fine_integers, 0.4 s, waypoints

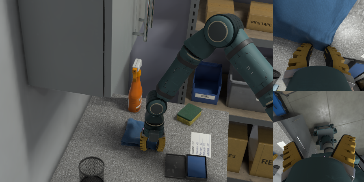R 459 75 248, 0 0 -100, 0 -100 0, 87. L 170 620 18, -5 0 -100, 28 -96 -1, 32. Camera -905 384 1058, 78 22 -59, 31 -95 5
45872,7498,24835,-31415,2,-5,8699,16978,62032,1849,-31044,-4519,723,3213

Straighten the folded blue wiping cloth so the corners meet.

45871,7499,24829,-31417,2,-5,8699,17033,62004,1380,-31039,-4521,706,2926
